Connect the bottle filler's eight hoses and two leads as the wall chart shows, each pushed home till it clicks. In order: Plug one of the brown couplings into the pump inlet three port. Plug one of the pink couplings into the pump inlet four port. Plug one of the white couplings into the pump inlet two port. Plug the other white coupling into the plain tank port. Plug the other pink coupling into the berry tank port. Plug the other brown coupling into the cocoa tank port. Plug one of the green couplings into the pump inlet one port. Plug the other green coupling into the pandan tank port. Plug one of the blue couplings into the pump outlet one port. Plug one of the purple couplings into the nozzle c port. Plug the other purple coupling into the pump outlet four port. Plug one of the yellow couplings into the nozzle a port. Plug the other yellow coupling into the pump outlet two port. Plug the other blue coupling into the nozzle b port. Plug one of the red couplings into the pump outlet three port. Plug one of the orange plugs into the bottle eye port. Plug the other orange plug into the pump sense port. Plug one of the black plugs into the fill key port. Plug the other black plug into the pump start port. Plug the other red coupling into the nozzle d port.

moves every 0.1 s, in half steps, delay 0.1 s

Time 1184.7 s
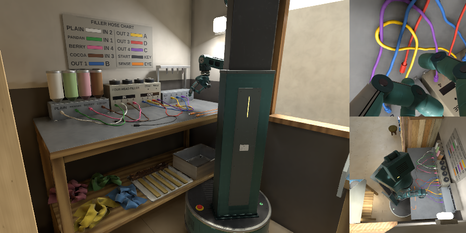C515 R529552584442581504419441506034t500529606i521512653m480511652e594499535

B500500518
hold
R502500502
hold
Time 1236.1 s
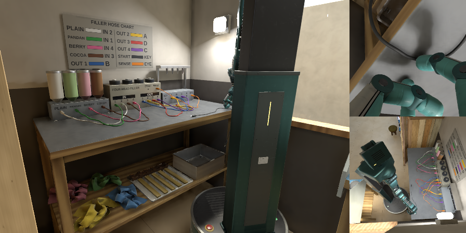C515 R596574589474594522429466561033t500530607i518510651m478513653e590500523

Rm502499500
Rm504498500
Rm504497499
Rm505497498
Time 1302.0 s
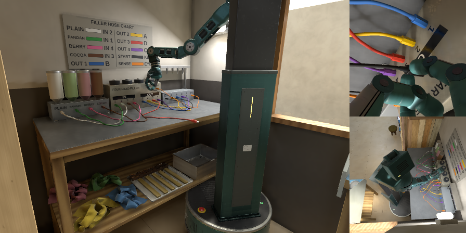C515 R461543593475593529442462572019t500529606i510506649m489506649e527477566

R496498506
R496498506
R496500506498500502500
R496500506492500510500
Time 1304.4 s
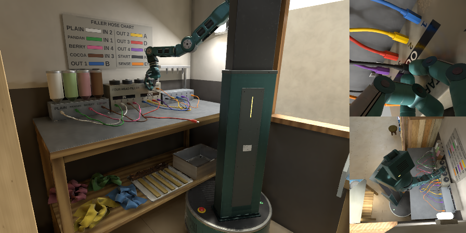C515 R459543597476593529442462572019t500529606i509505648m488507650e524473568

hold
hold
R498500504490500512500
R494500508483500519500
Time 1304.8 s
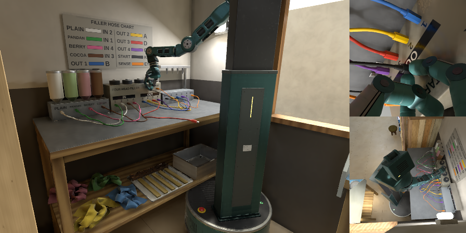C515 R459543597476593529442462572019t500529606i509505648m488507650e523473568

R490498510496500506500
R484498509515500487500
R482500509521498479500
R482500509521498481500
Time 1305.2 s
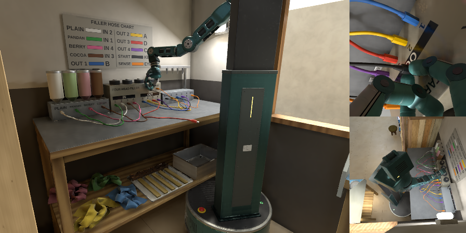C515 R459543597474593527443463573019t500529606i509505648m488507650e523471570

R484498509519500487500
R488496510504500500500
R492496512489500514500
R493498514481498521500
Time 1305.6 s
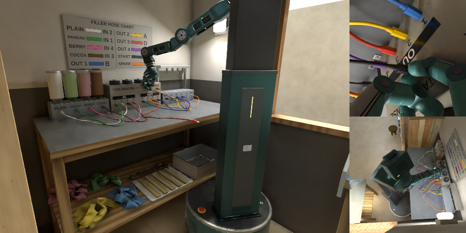C515 R457543598483592535439462570019t500529606i509505647m487507650e515462569

R495498514479498525500
R494498512487500520500
R490500508506500496500
R488500506519500479500
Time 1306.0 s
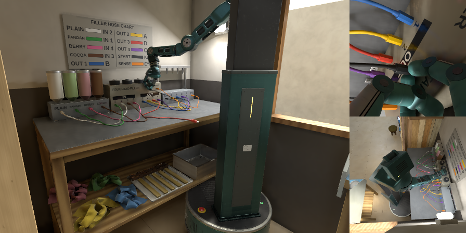C515 R457543599470593523444463574019t500529606i509505647m488507650e523471572

hold
R492498508502498502500
R496498506498498508500
R498500504
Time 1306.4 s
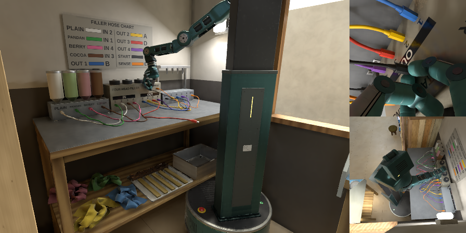C515 R457543598478593529441463572019t500529606i509505647m488507650e518466571

R498500502
R498502500
hold
R500502500
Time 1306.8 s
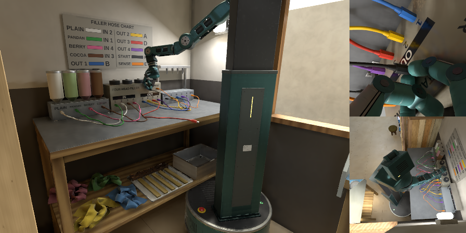C515 R457543598476593529442463572019t500529606i509505647m488507650e520469570

hold
hold
Ri497499497m506497495
Ri511506498m488507498
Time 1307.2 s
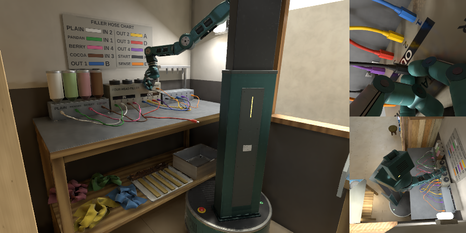C515 R457543598476593529442462572019t500529606i509505647m488507650e520469570

Rm489506498
Ri511506497m489507497
Ri511506501m484509500
Ri512507504m483510504
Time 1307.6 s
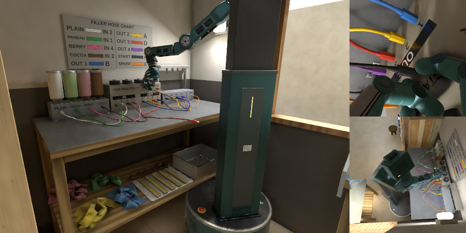C515 R457544598476593529441463572031t500529606i517510644m482511646e520469570

Ri514508507m488507507
Ri511507506m499501505
Ri508504505m508495503
Ri502501503m511494503
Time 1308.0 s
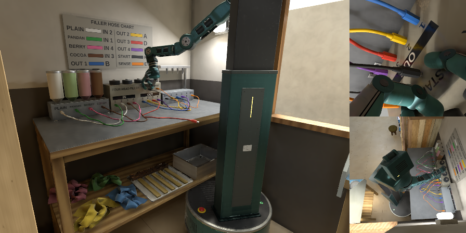C515 R458544597476593529441463572046t500529606i528516649m472516651e521470569

R492498510i496498500m513493500
Ri496497499m504498498
Ri493496504m499501500
Ri489493502m494503500
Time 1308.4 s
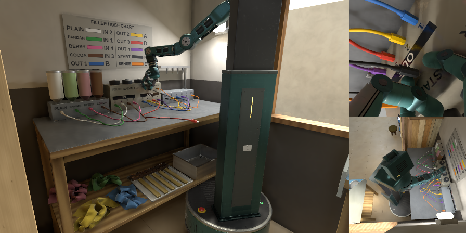C515 R457543597475593529440462571035t500529606i525514650m483510652e521470569

Ri489493502
Ri489494500
Ri501500500m494504502
Ri506503500m491505504
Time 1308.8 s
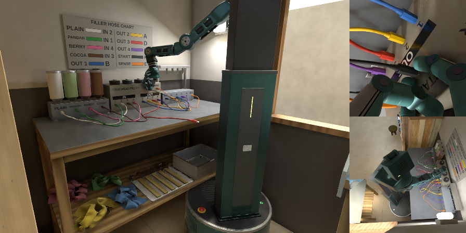C515 R457543598476593529441462572026t500529606i513508653m482510651e521469570

Ri508505499m489506504
Rm489507505
hold
Rm492505502
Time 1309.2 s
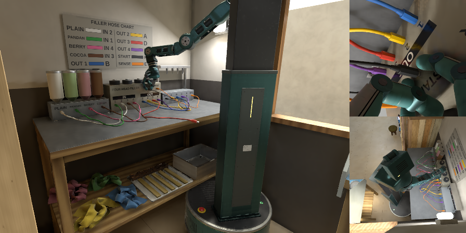C515 R457543598476593529441462572034t500529606i519511652m478513654e521469570

Rm496503499
Rm499501496
Rm501500495
R498498504m501499496
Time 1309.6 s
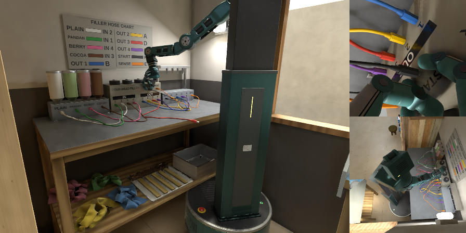C515 R457544598476593529442463572035t500529606i520512652m478512653e521469570

R508502494502500502500i501501501m501500500
R519506481504500504500m500500503
R527508471506498504500m500500504
R525506471m500500502
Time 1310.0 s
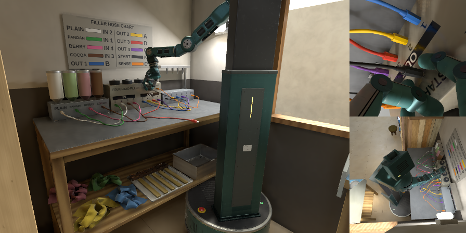C515 R459544596475592530442461571035t500529606i521512653m480512651e525474567

R515504483502500502500i500500499
hold
hold
hold
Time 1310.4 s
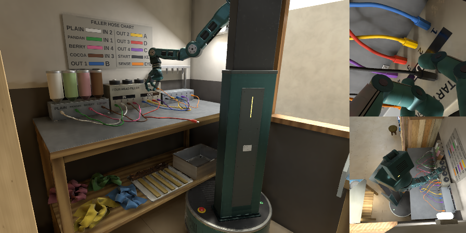C515 R463545592473591532442458570035t500529606i521512652m479512653e530480564

hold
hold
Ri485491498m516491497
Ri481489493m520489492
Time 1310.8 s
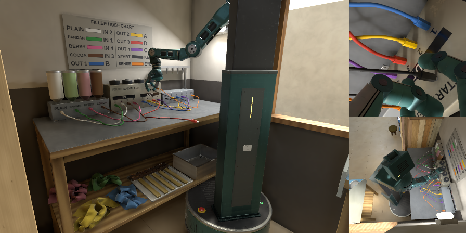C515 R462545592473591532442458570035t500529606i521512652m479512653e530480564

Ri481489492m520488491
Ri486492492m513492492
Ri480488486m520488485
Ri479488484m521488483
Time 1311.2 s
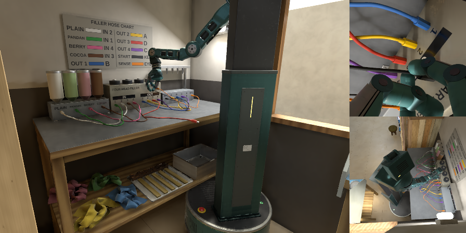C515 R462545592473591532442458570015t500529606i508505649m492504649e530480564

hold
hold
hold
R494496512496500506500
R487494522494500510500
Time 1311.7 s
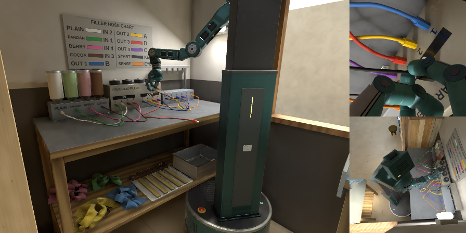C515 R462545592473591532442458570014t500529606i508505649m493504649e530480564

R481494525500500504500
R475494529508500494500
R471494531512502490500
R471494529512502490500
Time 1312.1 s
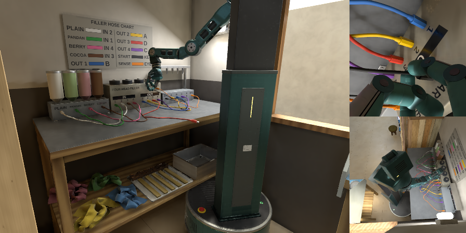C515 R461545594473591531442459570014t500529606i508505649m493504649e527477566

R469492531504500500500
R471490535495500514500
R469488537493502520500
R469488537493502518500
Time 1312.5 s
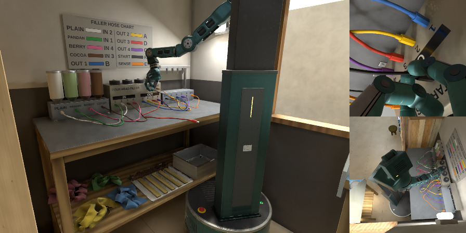C515 R461545595476592531440461570015t500529606i508505648m493504648e524474567

R467488537504502506500
R465488537514502497500
R467488535
R469488533504502506500
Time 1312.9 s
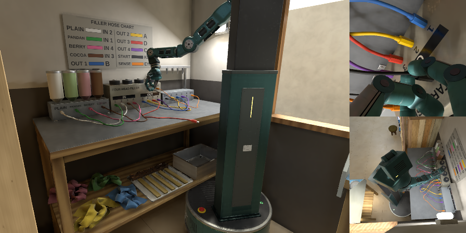C515 R461545595476592530441461570015t500529606i508505648m493504648e523473568

R477490525502502510500
R487492514
R494494506
R498496502
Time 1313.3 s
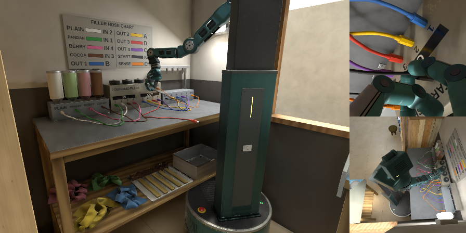C515 R461545595474591531442459570015t500529606i508505648m493504648e526476566

R498496502
hold
R498496502
hold
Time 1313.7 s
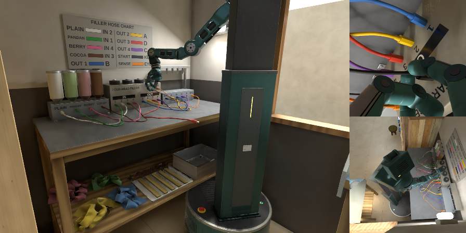C515 R461545594473591532442458570015t500529606i508505649m493504649e528478565

hold
Ri496497495m504498496
R498498504i511506499m489506499
Ri511506498m489506498
